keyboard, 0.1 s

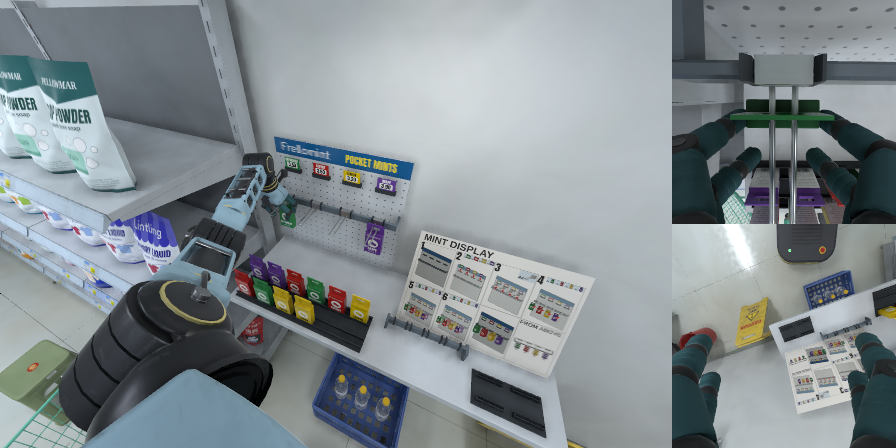R 348 169 21, 0 100 0, -70 0 71, 112, tips 19 -66 131, 19 66 131, -19 66 131, -19 -66 131. L -187 531 698, 13 95 28, 91 0 -42, 52, tips 19 33 131, 19 -35 131, -19 -28 131, -19 28 131. Base. Head 45 40. Camera 762, 0 64 77, 100 0 0

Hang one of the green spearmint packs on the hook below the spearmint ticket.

L> x15 thumb 0 1 0 index 0 -1 0
